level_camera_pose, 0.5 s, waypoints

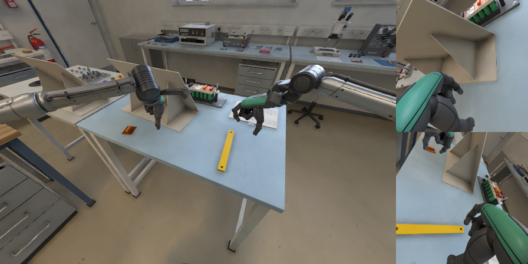R 164 323 392, -3 100 0, -65 -1 76, 42, tips 15 4 124, 16 79 111, 6 44 74, -10 40 66, -21 39 59. L -157 338 443, -16 99 -3, 10 -1 -100, 33, tips 15 -14 124, 15 -80 125, 6 -44 74, -10 -40 66, -21 -39 59. Base. Head 6 35. Camera 450, -1 67 74, 100 1 0
R541581348497600500435499576042t500500500i500500500m500500500r500500500l500500500 L461584361484599497510499400033t500500500i500500500m500500500r500500500l500500500 B500500500 E500500

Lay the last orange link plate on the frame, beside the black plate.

R533596349499600500412499547028t500511488i501492495m500500499l500500499 L434591371493600500496500400033m500500499l500501500 E500499
